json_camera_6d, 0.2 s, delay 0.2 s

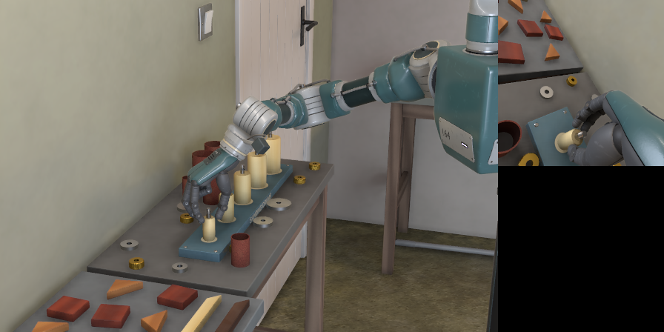R -84 101 1717, 0 94 33, -96 9 -27, 24, tips 15 26 124, 24 64 126, 6 65 125, -10 43 56, -22 41 51. Base. Camera 752, 0 -94 -34
{"arm": {"position": [-0.084, 0.101, 1.717], "rotation": [0.282, 0.318, -0.905, -0.959, 0.090, -0.267], "gripper": 0.024, "thumb": [0.015, 0.026, 0.124], "index": [0.024, 0.064, 0.126], "middle": [0.006, 0.065, 0.125], "ring": [-0.010, 0.043, 0.056], "little": [-0.022, 0.041, 0.051]}, "base": [0.000, 0.000, 0.000]}

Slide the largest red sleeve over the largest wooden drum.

{"arm": {"position": [-0.087, 0.032, 1.743], "rotation": [0.282, 0.318, -0.905, -0.959, 0.090, -0.267], "gripper": 0.069, "thumb": [0.015, 0.002, 0.124], "index": [0.024, 0.090, 0.125], "middle": [0.006, 0.090, 0.125], "ring": [-0.010, 0.041, 0.064], "little": [-0.022, 0.040, 0.055]}, "base": [0.000, 0.000, 0.000]}
